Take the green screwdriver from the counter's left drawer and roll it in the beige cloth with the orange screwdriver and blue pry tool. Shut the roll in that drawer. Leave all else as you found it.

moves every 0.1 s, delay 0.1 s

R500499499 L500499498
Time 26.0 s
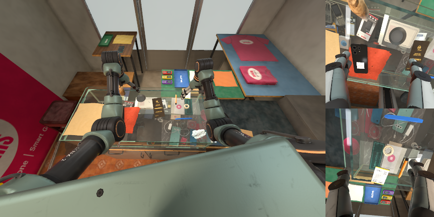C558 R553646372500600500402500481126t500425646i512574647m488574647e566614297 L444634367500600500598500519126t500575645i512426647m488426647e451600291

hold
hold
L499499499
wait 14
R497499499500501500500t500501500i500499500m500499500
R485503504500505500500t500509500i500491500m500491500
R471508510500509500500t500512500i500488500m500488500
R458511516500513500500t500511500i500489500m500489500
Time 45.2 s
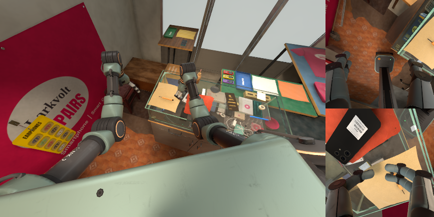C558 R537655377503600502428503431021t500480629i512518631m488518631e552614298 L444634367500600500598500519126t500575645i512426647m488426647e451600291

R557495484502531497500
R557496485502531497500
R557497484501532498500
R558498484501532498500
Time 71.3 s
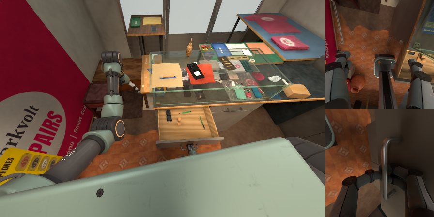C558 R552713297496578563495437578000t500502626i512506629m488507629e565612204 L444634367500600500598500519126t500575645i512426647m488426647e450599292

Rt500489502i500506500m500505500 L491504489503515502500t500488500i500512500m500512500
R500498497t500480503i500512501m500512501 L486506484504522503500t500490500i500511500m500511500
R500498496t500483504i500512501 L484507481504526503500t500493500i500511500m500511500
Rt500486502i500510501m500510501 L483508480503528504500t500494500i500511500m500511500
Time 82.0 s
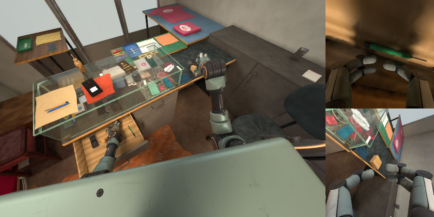C558 R553601394501552585519416551022t500480630i512519631m488519631e571621285 L396711346453557567429521433014t500516630i512485630m488485630e437626247

L499506501497500498500
L500507498497500498500
L500505498497500497500
L503503495496500497500
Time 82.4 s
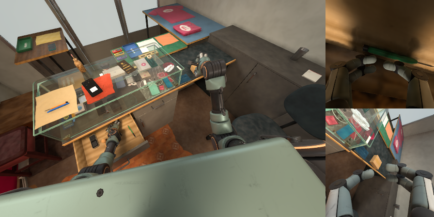C558 R553601394501552585519416551022t500480630i512519631m488519631e571621285 L395714347454560566429520433014t500516630i512485630m488485630e435625251

L507500491495501496500
L511500486493502495500
L512499485492503495500
L513500485492503494500
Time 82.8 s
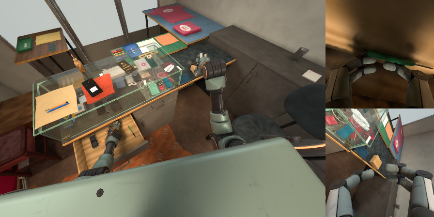C558 R553601394501552585519416551022t500480630i512519631m488519631e571621285 L397715345458566562429520432014t500516630i512485630m488485630e436626247

L514501483489504492500
L515501483486504490500
L516500484484504488500
L515500486484504489500
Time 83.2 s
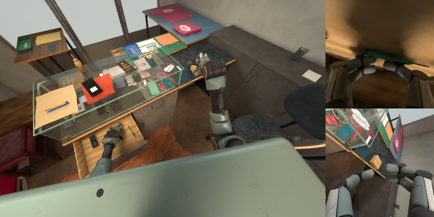C558 R553601394501552585519416551022t500480630i512519631m488519631e571621285 L404716337470580551428516433014t500516630i512485630m488485630e436627241

L512500487488504491500
L509500489493502495500
L506499491497501498500
L505496493499500499500t500505500i500495501m500495501
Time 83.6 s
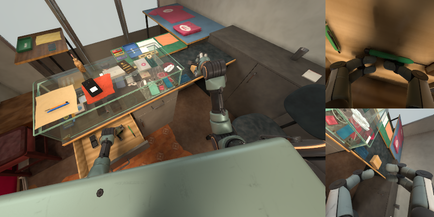C558 R553601394501552585519416551022t500480630i512519631m488519631e571621285 L409716331483591537427514433014t500516630i512485630m488485630e435627240

L502488496
L501482498499496499500i500495500m500495500
L500480498498487496500
L501482496497476493500
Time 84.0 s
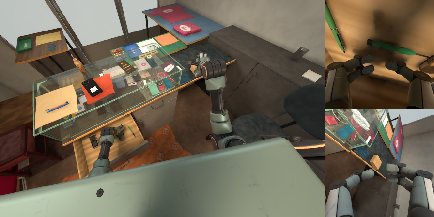C558 R553601394501552585519416551022t500480630i512519631m488519631e571621285 L410713330484592536427514433021t500520630i512482631m488482631e436628237

L501484495495467490500
L502488494494461489500
L501489493494459488500
L501489492494459488500
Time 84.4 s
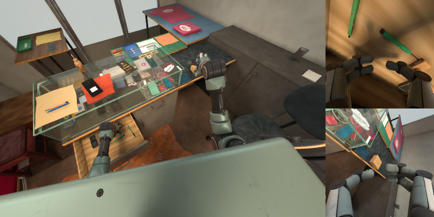C558 R553601394501552585519416551022t500480630i512519631m488519631e571621285 L411706328483596522467515407024t500521630i512480630m488480630e437628240

L500488492494458488500
L501489493494460488500
L501490493494464489500
L500492494495471491500
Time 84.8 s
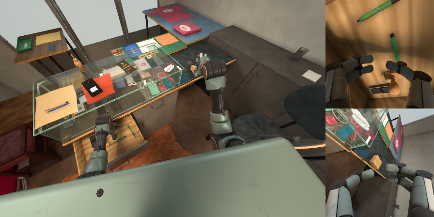C558 R553601394501552585519416551022t500480630i512519631m488519631e571621285 L412702324492600506528507404024t500521630i512480630m488480630e433626245

L500495497498483495500
L500498498
hold
hold
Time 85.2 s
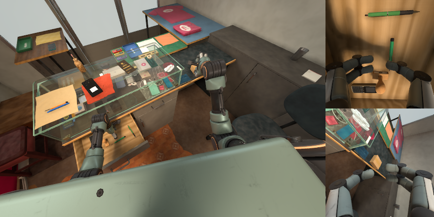C558 R553601394501552585519416551022t500480630i512519631m488519631e571621285 L412700323500600500553500415024t500521630i512480630m488480630e430626246

hold
hold
hold
hold
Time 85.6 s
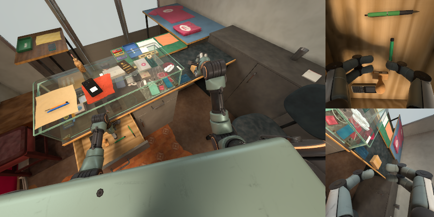C558 R553601394501552585519416551022t500480630i512519631m488519631e571621285 L412700323500600500553500415024t500521630i512480630m488480630e430626246

hold
hold
hold
hold
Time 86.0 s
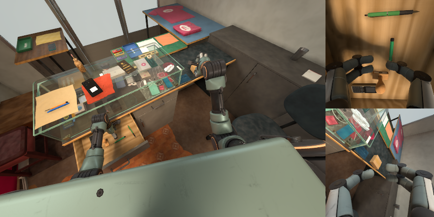C558 R553601394501552585519416551022t500480630i512519631m488519631e571621285 L412700323500600500553500415024t500521630i512480630m488480630e430626246

hold
hold
L504508492500499500500
L508518485501498501500
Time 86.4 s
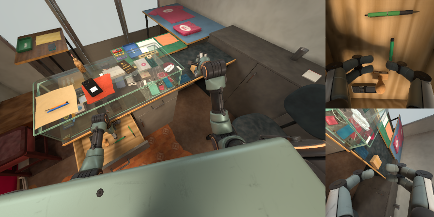C558 R553601394501552585519416551022t500480630i512519631m488519631e571621285 L412700323500600500553500415024t500521630i512480630m488480630e430626246

L511525481502497501500
L510526482502497501500
L507524487
L504521493
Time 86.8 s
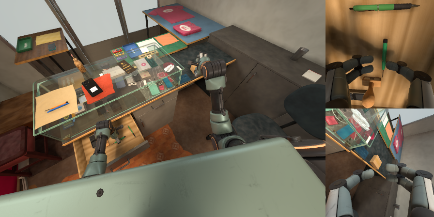C558 R553601394501552585519416551022t500480630i512519631m488519631e571621285 L416709316499600502556502417024t500521630i512480630m488480630e433627241

L502517497
L500512499
hold
L500501499
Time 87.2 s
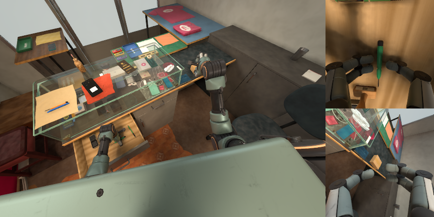C558 R553601394501552585519416551022t500480630i512519631m488519631e571621285 L417717314499600502556503417024t500521630i512480630m488480630e434627242

hold
hold
hold
hold
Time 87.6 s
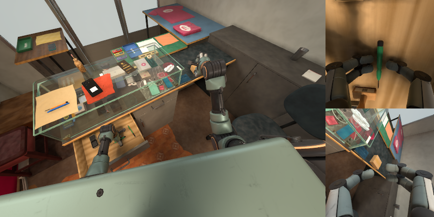C558 R553601394501552585519416551022t500480630i512519631m488519631e571621285 L417718314498600502556503417024t500521630i512480630m488480630e434627242

hold
hold
L500500499
L500501499
hold
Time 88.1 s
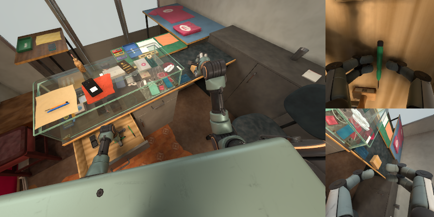C558 R553601394501552585519416551022t500480630i512519631m488519631e571621285 L417718314499600502556503417024t500521630i512480630m488480630e434627242

L500501500t500494500i500505500m500505500
hold
hold
Li500505500m500505500
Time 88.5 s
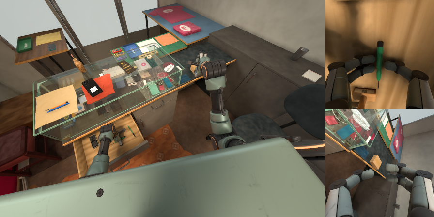C558 R553601394501552585519416551022t500480630i512519631m488519631e571621285 L417718315499600502556503417016t500516629i512483630m488483630e434627243

Lt500498500i500505500m500505500
Li500505500m500505500
Lt500497501i500505500m500505500
Lt500502501i500505500m500505500
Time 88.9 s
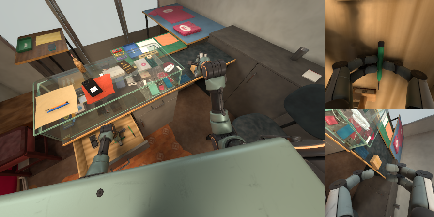C558 R553601394501552585519416551022t500480630i512519631m488519631e571621285 L417718315499600502556503417009t500514629i512488630m488488630e434627243

L500501498t500501500i500500499m500500499
Lt500498498i500501498m500501498
Lt500496498i500501498m500501498
hold
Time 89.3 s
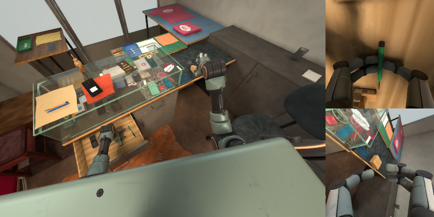C558 R553601394501552585519416551022t500480630i512519631m488519631e571621285 L417718315499600502556503417008t500514628i512489630m488489630e434627243

Li500503499m500503499
Lt500497499
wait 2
L500497499
L500492499
L500483500
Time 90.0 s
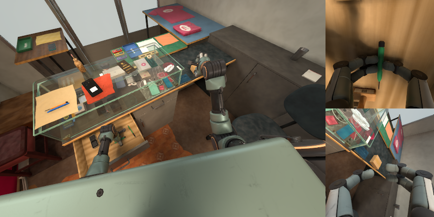C558 R553601394501552585519416551022t500480630i512519631m488519631e571621285 L417718314499600502556503417007t500514628i512490630m488490630e434627242

L500475499
L500465499
L500458500
L500455500
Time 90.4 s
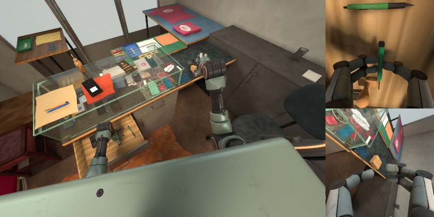C558 R553601394501552585519416551022t500480630i512519631m488519631e571621285 L417706314498600502556503417007t500514628i512490630m488490630e434628238

L500457499500499500500
L500462499
L500470499
L500483499
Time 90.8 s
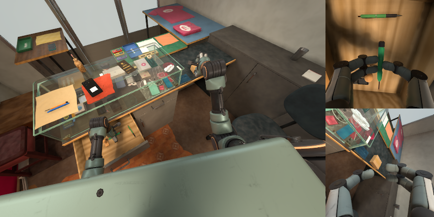C558 R553601394501552585519416551022t500480630i512519631m488519631e571621285 L417689314498600503557503418007t500514628i512490630m488490630e433628235

hold
hold
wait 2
R500498499
R500494499e499495501 L500495500e501496501
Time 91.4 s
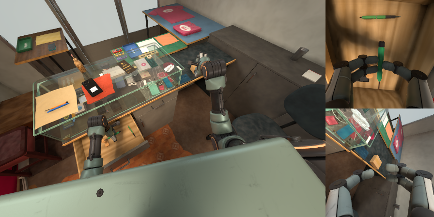C558 R553601394501552585519416551022t500480630i512519631m488519631e571621285 L417687314498600502557503418007t500514628i512490630m488490630e433628235

R500488499e500489500 L500488500e501489501
R500481499e500482500 L500480499e501482501
R500475498e500478502 L500475499e501479501
R500471498e499476504 L500472499e500478501
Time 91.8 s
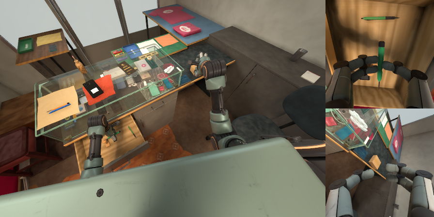C558 R553601394501552585519416551022t500480630i512519631m488519631e571621285 L417686314498600502557503418007t500514628i512490630m488490630e433628235

R500474499e500477503 L500475499e501478501
R500478499e500478501 L500478499e501479501
R500478499e500479500 L500479499e501479501
R501477499e500478500 L500478499e501478501
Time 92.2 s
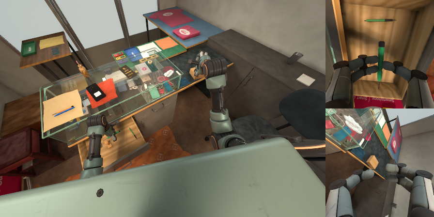C558 R553600394501552585519416551022t500480630i512519631m488519631e571620286 L417685314498600503557503418007t500514628i512490630m488490630e433628235

R501478499e500478500 L500478499e501478501
R500478498e499478500 L500478499e501478501
R500477498e499478501 L500477499e501479501
R500478499e499479500 L500479499e501479501
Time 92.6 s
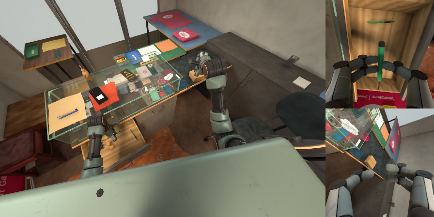C558 R553600394501552585519416551022t500480630i512519631m488519631e571620286 L417685314498600502557503418007t500514628i512490630m488490630e432628235

R500486499e499481496 L500486499e502480501
R500493499 L500493499
hold
hold
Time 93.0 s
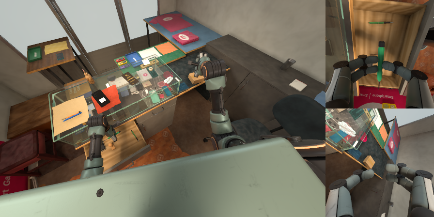C558 R553601394501552585519416551022t500480630i512519631m488519631e571621285 L417687314498600502557503418007t500514628i512490630m488490630e433628235

hold
hold
L490487499502501501500
L479474500503501502500
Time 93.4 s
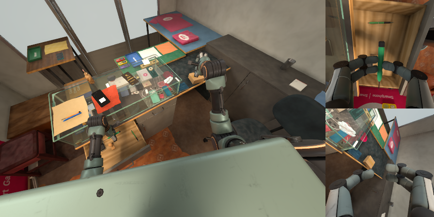C558 R553601394501552585519416551022t500480630i512519631m488519631e571621285 L417687314498600502557503418007t500514628i512490630m488490630e433628235

L469463501504501503500
L463458502504502504500
L459457503504502504500
L457457505505502504500
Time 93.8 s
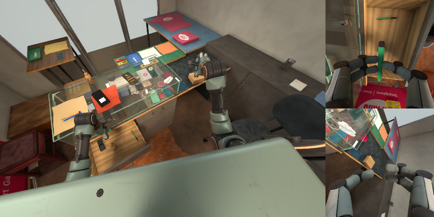C558 R553601394501552585519416551022t500480630i512519631m488519631e571621285 L405673315494600508555510417007t500514628i512490630m488490630e420625233

L455460508505502505500
L453465510505502505500
L451472514506501504500
L449480517506501504500
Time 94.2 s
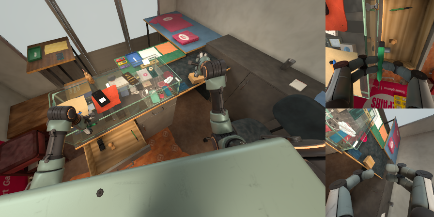C558 R553601394501552585519416551022t500480630i512519631m488519631e571621285 L388658318489598514552518416007t500514628i512490630m488490630e400615233

L448487520507501504500
L448492521507501503500
L455495519507500502500
L464497516506500502500
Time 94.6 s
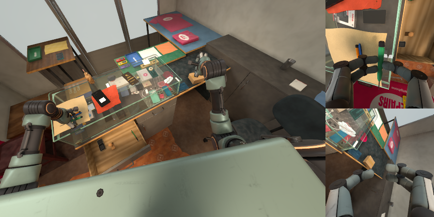C558 R553601394501552585519416551022t500480630i512519631m488519631e572621285 L364651328484596524549529418007t500514628i512490630m488490630e388606236

L481498508504500502500
L494498502
hold
hold
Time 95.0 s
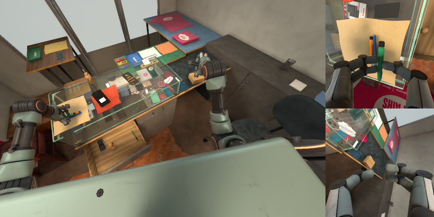C558 R554601394501552585519416551022t500480630i512519631m488519631e572621285 L354650332482594530549535420007t500514628i512490630m488490630e386604239

hold
hold
L502499499t500496498
L503499499
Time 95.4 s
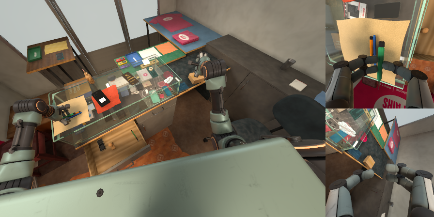C558 R553601394501552585519416551022t500480630i512519631m488519631e571621285 L354650332482594530549535420007t500514628i512490630m488490630e386604239

hold
hold
hold
L497507503500499500500
L493516508500498499500
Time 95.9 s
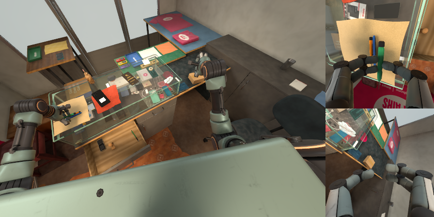C558 R553601394501552585519416551022t500480630i512519631m488519631e571621285 L354650332482594530549535420007t500513628i512490630m488490630e386604239

L491521511
L492522512501499500500
L494520509501499500500
L497515504t500497499i500502500m500502500
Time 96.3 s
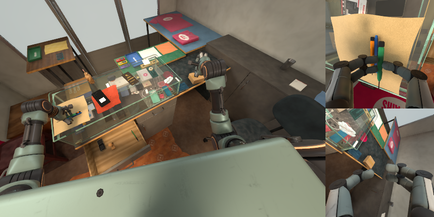C558 R553601394501552585519416551022t500480630i512519631m488519631e571621285 L351659337482594529551534421007t500513628i512490630m488490630e390606245

L499510501t500499500i500501500m500501500
L500506500t500501500i500499500m500499500
L500502500t500502499i500498499m500498499
R501500499 Lt500504499i500496499m500496499
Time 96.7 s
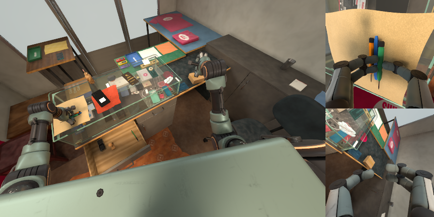C558 R553601394501552585519416551022t500480630i512519631m488519631e572621285 L349664338482594530551535421008t500514629i512489631m488489631e392608248

L501497499
L501495497t500502500i500496500m500496500
L502489496t500500501
L503482496t500500501i500498501m500498501
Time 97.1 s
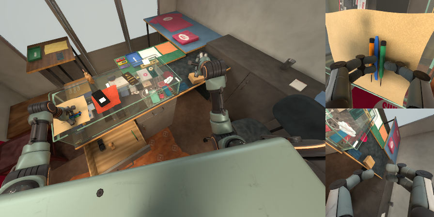C558 R553601394501552585519416551022t500480630i512519631m488519631e571621285 L349664338482594530551535421015t500518628i512485630m488485630e392607248

L503479495t500500501
L503481495
L502488497
hold
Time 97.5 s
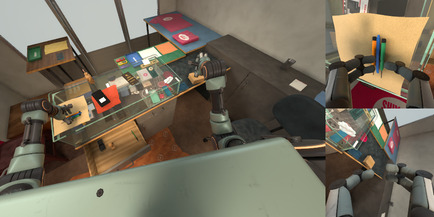C558 R553601394501552585519416551022t500480630i512519631m488519631e571621285 L350657337482594530551535421017t500518629i512484630m488484630e390606245

L501499499
hold
R499500499499500500500 L503498500t500502500i500497500m500497500
R491509497494498500500 L514492504498501499500
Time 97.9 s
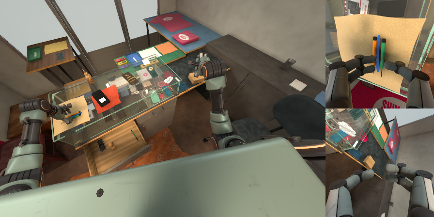C558 R553601394501552585519416551022t500480630i512519631m488519631e571621285 L350656337482594530551535421017t500518629i512484631m488484630e389606245

R481520496488495500500 L528486510496503497500t500502500i500498500m500498500
R471530496482493499500 L541483517494505495500
R465537496478492499500 L549483521494506495500
R461540495476491499500 L555486523494507495500
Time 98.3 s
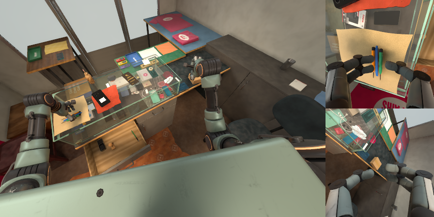C558 R546609393497565576515425564022t500480630i512519631m488519631e563620288 L360652341487596526549529418021t500519629i512481631m488481631e393607252

R461539494476491498500 L555491521494506496500
R461538492476491498500 L556495520495506496500
R460538491475491498500 L558497520495507496500
R461538490476490497500 L558499520495507496500
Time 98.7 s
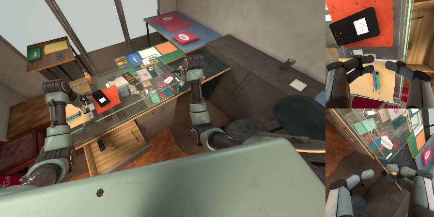C558 R531625390491585552505448585022t500480630i512519631m488519631e547616293 L381648349494598519544520412022t500520629i512481631m488481631e407611265

R462538491478490497500 L558501521495507496500
R464536491480491497500 L558503520495506497500
R467533491482492498500 L558503519495506497500
R473526491485494498500 L558503518496507497500
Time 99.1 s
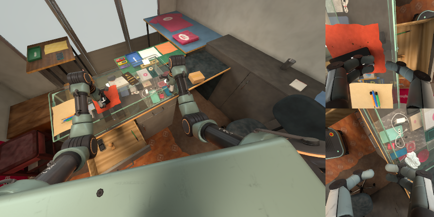C558 R514642386490598519490480597022t500480630i512519631m488519631e537607302 L405649358502599512536511407022t500520629i512481631m488481631e424610277

R480519492489495499500 L557503518496507498500
R489510495 L557504517497507499500
R498503497499499500500 L556505516497506499500
L550505513498506499500
